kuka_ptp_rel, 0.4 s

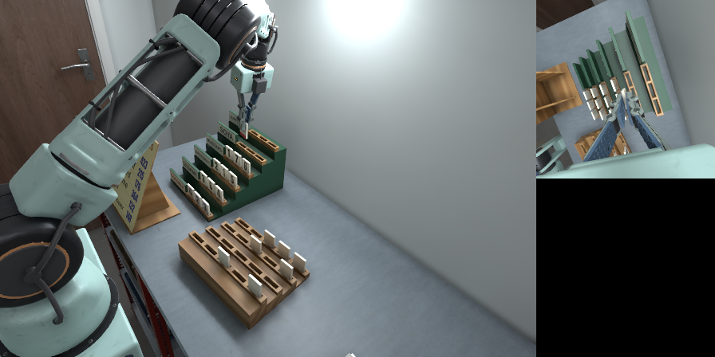R joints -3 52 47 66 -28 67 -42, 581 336 1089, 0 21 -98, 100 -8 -1, 5. Torso joints 449. Base. Camera 84 -370 1511, 52 62 -58, 78 -62 5

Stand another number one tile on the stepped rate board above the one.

PTP_REL {A1 -5.48, A2 5.78, A3 -0.66, A4 -11.23, A5 -1.07, A6 4.98, A7 -4.74}
GRIP(0.0)
